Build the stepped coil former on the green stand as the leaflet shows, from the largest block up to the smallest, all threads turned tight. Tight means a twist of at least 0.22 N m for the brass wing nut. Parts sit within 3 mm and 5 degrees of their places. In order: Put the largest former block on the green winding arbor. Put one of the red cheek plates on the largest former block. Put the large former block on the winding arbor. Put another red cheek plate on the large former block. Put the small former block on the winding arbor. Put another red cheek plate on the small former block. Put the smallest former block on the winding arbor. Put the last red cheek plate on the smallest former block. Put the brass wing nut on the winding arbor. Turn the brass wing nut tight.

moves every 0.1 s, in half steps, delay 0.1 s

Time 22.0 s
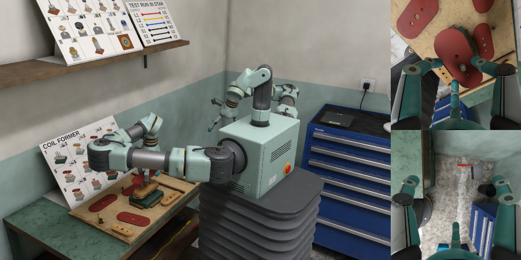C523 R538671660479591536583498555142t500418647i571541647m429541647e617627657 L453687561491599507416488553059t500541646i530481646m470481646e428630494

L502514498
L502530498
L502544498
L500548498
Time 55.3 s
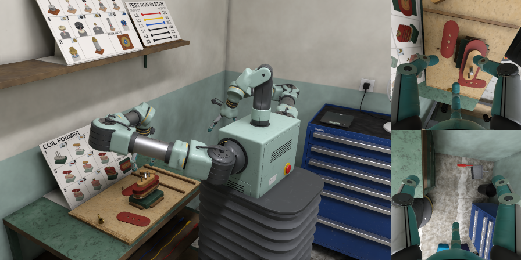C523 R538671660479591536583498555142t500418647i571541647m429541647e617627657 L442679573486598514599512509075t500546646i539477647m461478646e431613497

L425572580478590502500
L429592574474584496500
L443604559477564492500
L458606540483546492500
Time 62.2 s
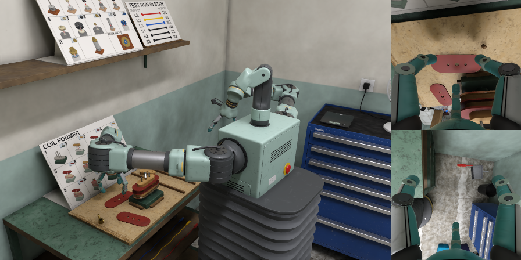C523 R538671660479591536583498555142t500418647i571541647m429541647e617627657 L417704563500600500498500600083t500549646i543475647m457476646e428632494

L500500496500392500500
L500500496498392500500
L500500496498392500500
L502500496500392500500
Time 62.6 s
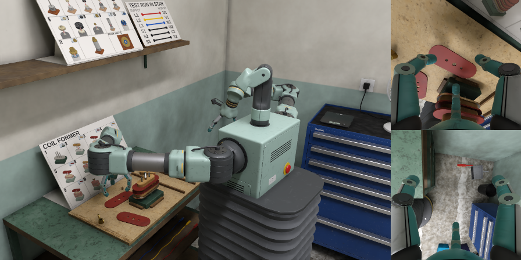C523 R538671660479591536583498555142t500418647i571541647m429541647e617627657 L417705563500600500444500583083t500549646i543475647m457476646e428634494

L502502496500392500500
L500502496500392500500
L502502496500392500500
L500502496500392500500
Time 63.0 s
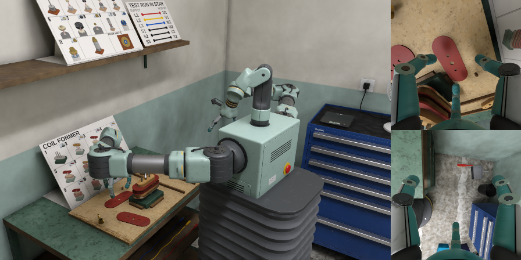C523 R538671660479591536583498555142t500418647i571541647m429541647e617627657 L417705563501600500411500545083t500549646i543475647m457476646e428637493

L502502496500392500500
L502504496498400500500
L502506498498410500500
L500508498498428500500
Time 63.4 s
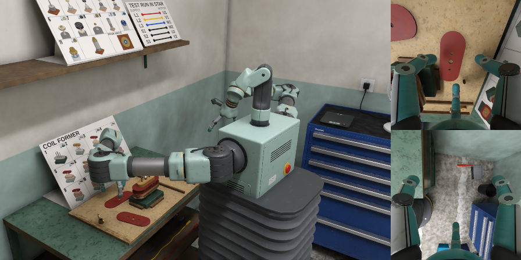C523 R538671660479591536583498555142t500418647i571541647m429541647e617627657 L417706562500600500400500491083t500549646i543475647m457476646e428640493

L500510498500446500500
L500508496500466500500
hold
hold
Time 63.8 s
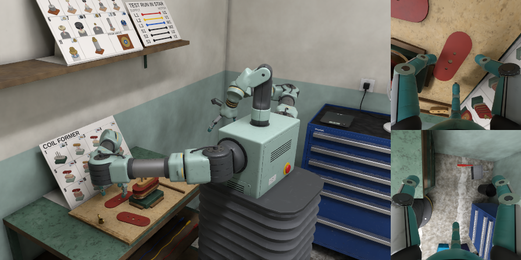C523 R538671660479591536583498555142t500418647i571541647m429541647e617627657 L417708562501600500407500462083t500549646i543475647m457476646e428643493

L502498498
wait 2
L502510498502502502500
L500520498
L500530498
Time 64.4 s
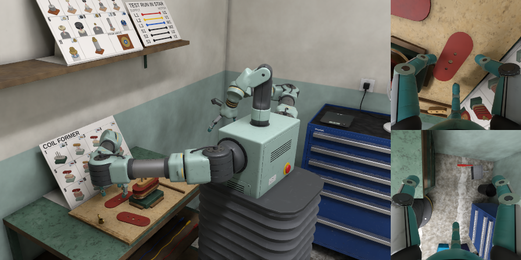C523 R538671660479591536583498555142t500418647i571541647m429541647e617627657 L417709563500600500408500461083t500549646i543475647m457476646e428644493

L500532498
L502528498
L502522498
hold
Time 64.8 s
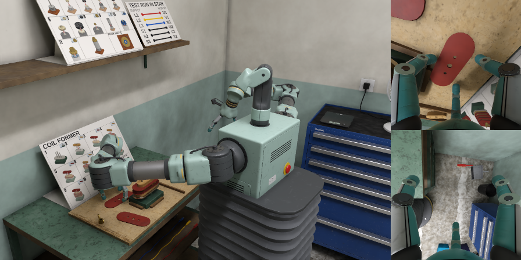C523 R537671660479591536583498555142t500418647i571541647m429541647e617627657 L417713562500600500408500462083t500549646i543475647m457476646e429646493

hold
hold
Lt500496500i496502500m504502500
Lt500488500i490506500m511506500
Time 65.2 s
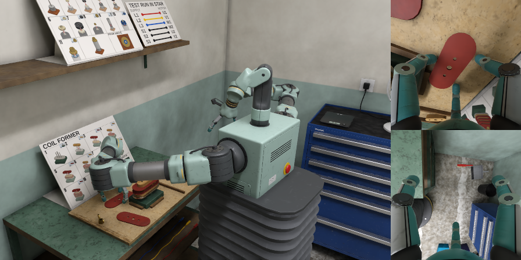C523 R538671660479591536583498555142t500418647i571541647m429541647e617627657 L417715563500600500408500462083t500549646i543475647m457476646e429647493

Lt500488500i490506500
Lt500501500i499501500m501500500
Lt500496499i492505499m507503499
Lt500494499i490506498m509504498
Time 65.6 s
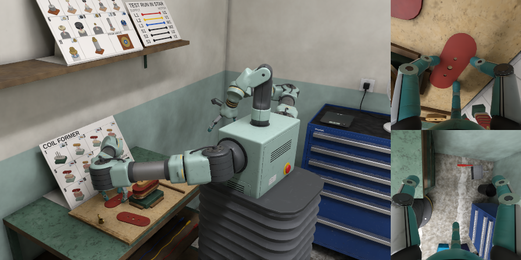C523 R538671660479591536583498555142t500418647i571541647m429541647e617627657 L417715563500600500408500462067t500540647i537479647m464481646e429647493

hold
hold
hold
L500474496
L502442496
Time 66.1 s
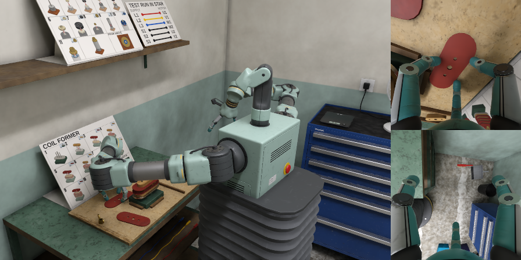C523 R538671660479591536583498555142t500418647i571541647m429541647e617627657 L417714563500600500408500462062t500538646i536479646m467484646e429647493

L502398498
L508368499
L526358500500498500500
L550360500500496500500
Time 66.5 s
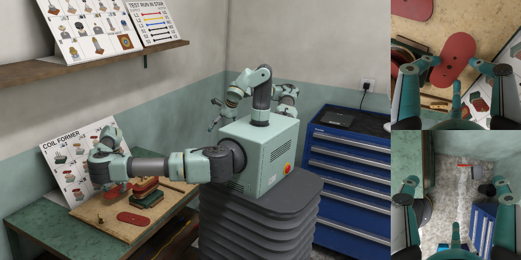C523 R537671660479591536583498555142t500418647i571541647m429541647e617627657 L417700563500600500408500462061t500537646i536480647m467484646e428640492

L582380501500492500500
L608402502500490500500
L620432501500488500500
L618458501500488500500
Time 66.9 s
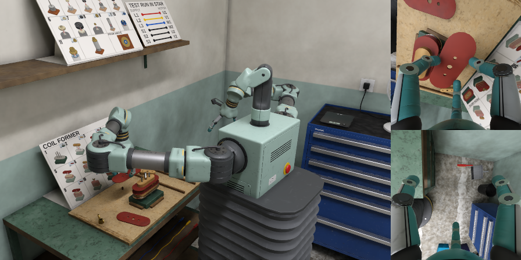C523 R538671660479591536583498555142t500418647i571541647m429541647e617627657 L432681563499600501410500457061t500537646i536480647m467484646e428629493

L600484499500490500500
L576500501
L546506498498496498500
hold
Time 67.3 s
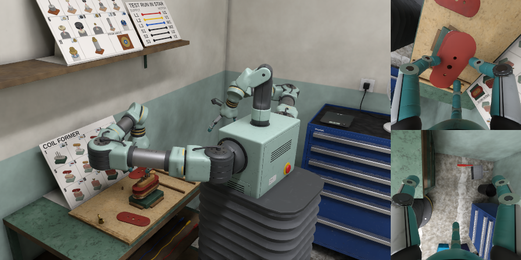C523 R538671660479591536583498555142t500418647i571541647m429541647e617627657 L446680564499600500412499453061t500537646i536480647m467484646e428629496

hold
hold
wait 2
L502500500
L502502500498502498500
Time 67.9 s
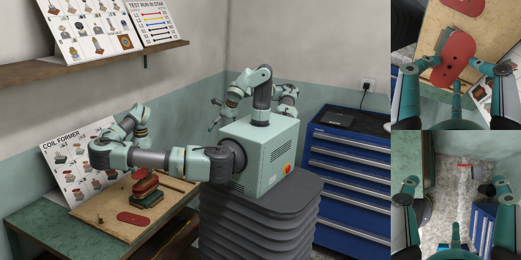C523 R538671660479591536583498555142t500418647i571541647m429541647e617627657 L447680564500600500412500453061t500537646i536480647m467484646e428629496

L502506500
L500508498
L500510498
L500512498
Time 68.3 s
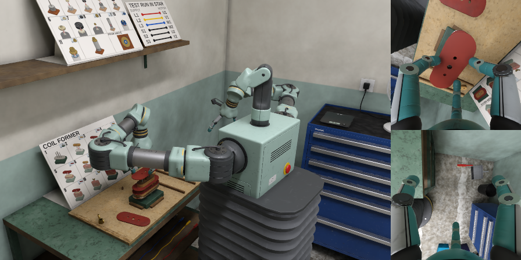C523 R538671660479591536583498555142t500418647i571541647m429541647e617627657 L447681564501600499411500454061t500537646i536480647m467484646e428630497

L500512498
L500512496
L500510496
L500510496
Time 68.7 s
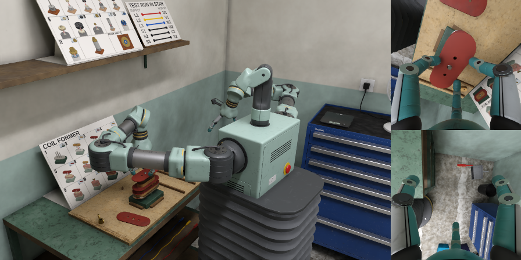C523 R538671660479591536583498555142t500418647i571541647m429541647e617627657 L447684564501600499411500454061t500537646i536480647m467484646e428631497

L502510498
L502510498
L502508498
hold
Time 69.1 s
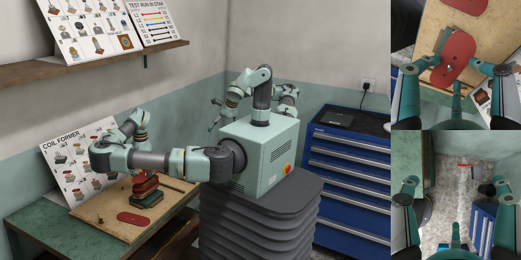C523 R538671660479591536583498555142t500418647i571541647m429541647e617627657 L447685564501600499411500454061t500537646i536480647m467484646e428633497

hold
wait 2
L500508496
L500518496
L500522496
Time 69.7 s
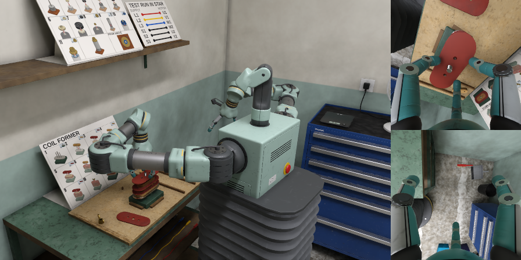C523 R538671660479591536583498555142t500418647i571541647m429541647e617627657 L447686564501600499411500454061t500537646i536480647m467484646e428634497

L500518498m505500499
Lt500501500i495502499m502498500
Lt500507500i501499500m495494501
Lt500512500i506496500m491491501
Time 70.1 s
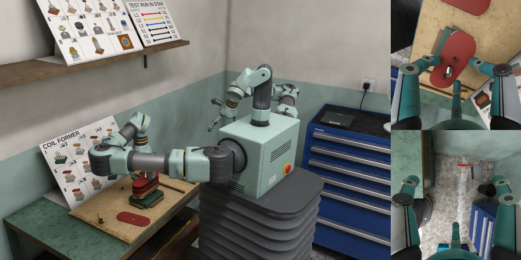C523 R538671660479591536583498555142t500418647i571541647m429541647e617627657 L447689564501600499411500454062t500538646i536480647m467484646e428635497

Lt500511500i507495500m490492500
Lt500506500i507496500m494496500
Li503498500
Li501500500
